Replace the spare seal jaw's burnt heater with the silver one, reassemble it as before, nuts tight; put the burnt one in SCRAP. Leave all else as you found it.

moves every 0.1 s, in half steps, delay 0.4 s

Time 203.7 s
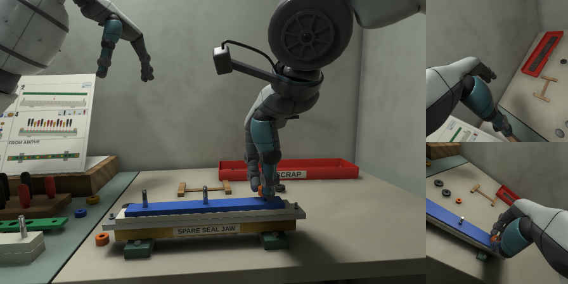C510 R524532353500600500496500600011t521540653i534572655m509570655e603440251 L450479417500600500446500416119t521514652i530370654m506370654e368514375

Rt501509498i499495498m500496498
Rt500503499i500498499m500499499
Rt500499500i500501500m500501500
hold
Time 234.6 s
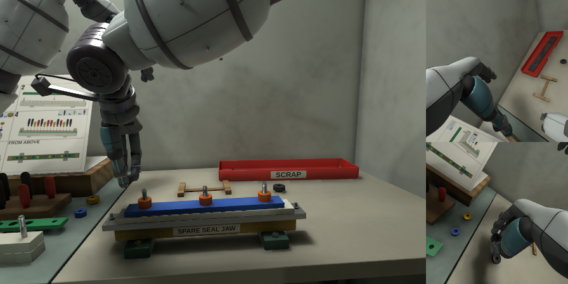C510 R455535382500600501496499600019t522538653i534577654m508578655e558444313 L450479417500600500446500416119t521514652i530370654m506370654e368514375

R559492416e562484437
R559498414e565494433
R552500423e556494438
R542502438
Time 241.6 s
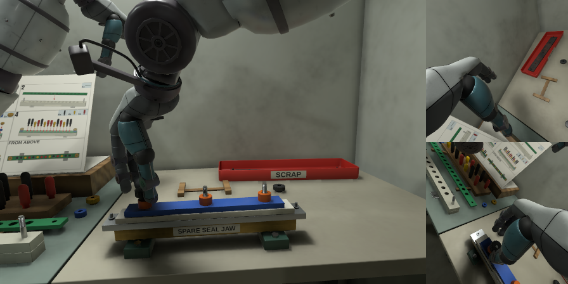C510 R469531354500600500444500583050t516516654i534586655m509587655e582434288 L450479417500600500446500416119t521514652i530370654m506370654e368514375

R506502525500490500500t495521498
R517502521500490500500t492514498
R524502516502490500500t487512498e501480490
R527504506500490500500t487502499e506478485
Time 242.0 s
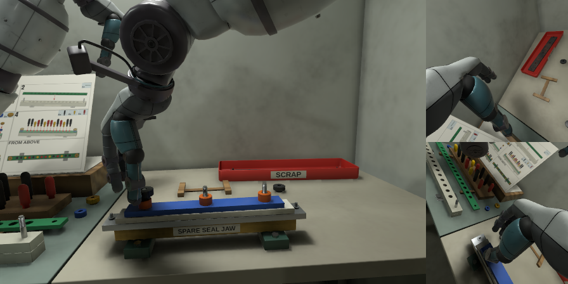C510 R466531356500600500439500579047t532519654i534586655m509587655e579433292 L450479416500600500446500416119t521514652i530370654m506370654e368514375

R525504494500488500500t486494501
R519504483500488500500t489488502
R512504475500490500500t493483503
R502504472500490500500t498481504
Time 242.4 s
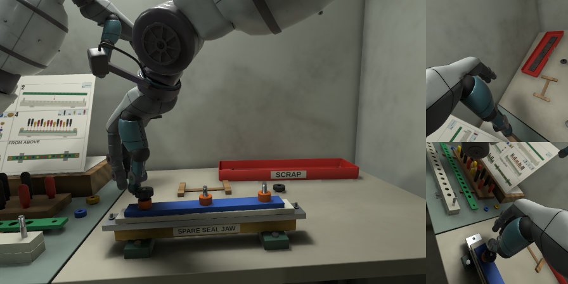C510 R468531360500600500434500575021t528545650i534586655m509587655e578430292 L449479417500600500446500416119t521514652i530370654m506370654e368514375

R496504471500492500500t503482504
R498502473t508486503
R505502479500498500500t512493502
R511504483t511499501
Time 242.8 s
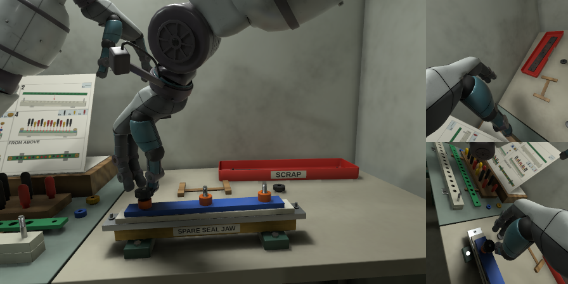C510 R471531358500600500430500571024t513542650i534586655m509587655e580428288 L450479417500600500446500416119t521514652i530370654m506370654e368514375

R512504488t505504500
R507504493t501507500
Rt500506499
hold
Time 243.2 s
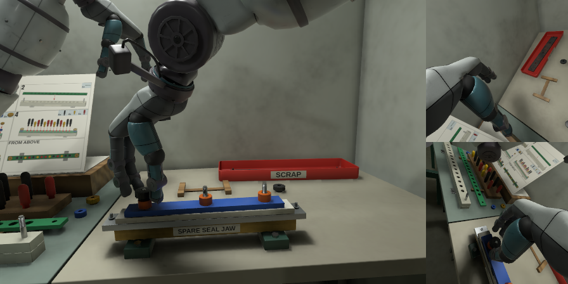C510 R472532353500600501427500568043t519522654i534586655m509587655e582428286 L450479417500600500446500416119t521514652i530370654m506370654e368514375

hold
Rt499504500i500495500m500496500
Ri500494500m500494500
Rt500504500i500493500m500494500
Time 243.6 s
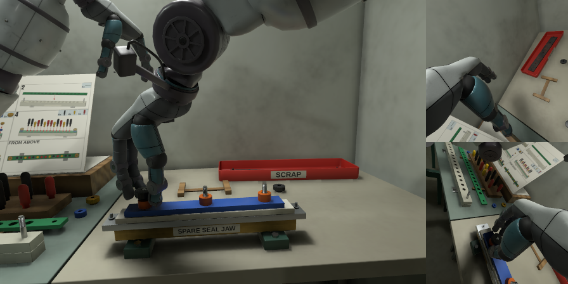C510 R473532351500600501427500568037t522529654i534586655m509587655e583429284 L450479417500600500446500416119t521514652i530370654m506370654e368514375

Rt500505500i500493500m500494500
Rt500499500i500493500m500494500
Rt500499500i500493500m500494500
Ri500499499m500494499
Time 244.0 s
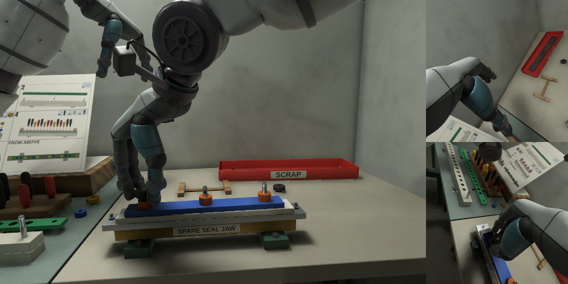C510 R473532351500600500427500568030t521532653i534582655m509583655e583429284 L450479417500600500446500416119t521514652i530370654m506370654e368514375

Rt501510498i499494498m500496498
Rt502526493i498487495m499491495
Rt504539486i497480493m499485492
R500500498500510500500t503531490i497483494m499487494
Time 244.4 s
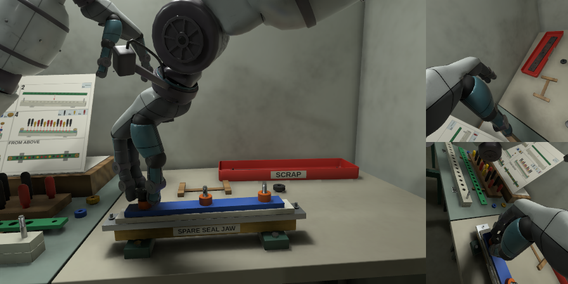C510 R473532351500600501427500568023t521532654i534575656m509576655e583428284 L450479417500600500446500416119t521514652i530370654m506370654e368514375

R500500498498530500500e510526500
R500500500500550500500t503532489i496483494m499485494
R500500500500568500500t505536487i496481493m499483492e504554515
R500498500502578500500t507542483i495478491m499480490
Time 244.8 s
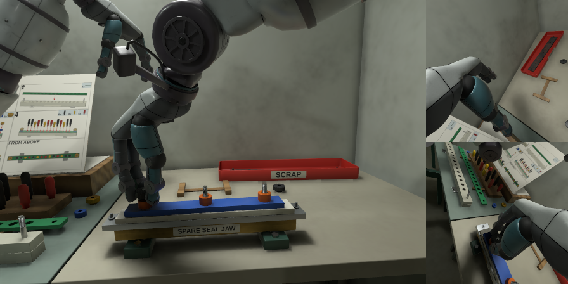C510 R473532351500600500427500569018t522536653i535574655m509574654e583429284 L450479417500600500446500416119t521514652i530370654m506370654e368514375

R500498500502584498500t508541483e473538546
R500498498502586498500
R500498498502584498500e445518569
R500496498500584498500
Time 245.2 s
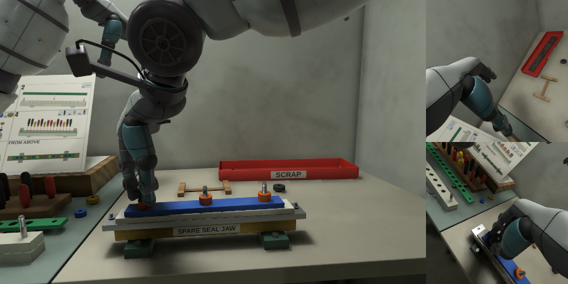C510 R473532351499600499459501591017t519536653i535573655m508575654e585437285 L450479417500600500446500416119t521514652i530370654m506370654e368514375

R500496498501584496500e426510576
R500496498501586496500e424516574
R501496496501586496500e429524566
R501496496498578498500t512541483e433514555
